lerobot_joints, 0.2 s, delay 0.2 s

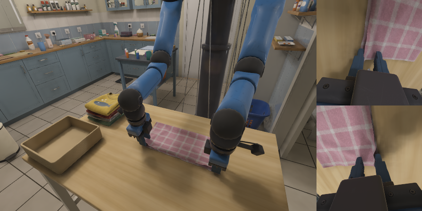R joints -8 37 54 2 -103 -81, 590 -132 826, -22 0 -97, 97 0 -22, 26. L joints -6 37 54 1 -103 -84, 592 159 824, -22 0 -97, -97 1 22, 24. Torso joints 680. Base. Camera 973 153 1284, -74 -41 -53, -46 89 -5
{"right_j1.pos": -8.5, "right_j2.pos": 37.1, "right_j3.pos": 53.5, "right_j4.pos": 1.9, "right_j5.pos": -103.4, "right_j6.pos": -81.3, "right_grip.pos": 28, "left_j1.pos": -5.8, "left_j2.pos": 36.8, "left_j3.pos": 53.8, "left_j4.pos": 1.4, "left_j5.pos": -103.5, "left_j6.pos": -84.4, "left_grip.pos": 26, "t1.pos": 679.8, "forward.pos": 0.0, "left.pos": 0.0, "turn_left.pos": 0.0}

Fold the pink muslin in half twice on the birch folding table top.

{"right_j1.pos": -8.5, "right_j2.pos": 36.4, "right_j3.pos": 54.9, "right_j4.pos": 1.7, "right_j5.pos": -103.1, "right_j6.pos": -81.4, "right_grip.pos": 28, "left_j1.pos": -5.9, "left_j2.pos": 36.3, "left_j3.pos": 54.9, "left_j4.pos": 1.2, "left_j5.pos": -103.2, "left_j6.pos": -84.3, "left_grip.pos": 27, "t1.pos": 679.9, "forward.pos": 0.1, "left.pos": -0.1, "turn_left.pos": 0.0}
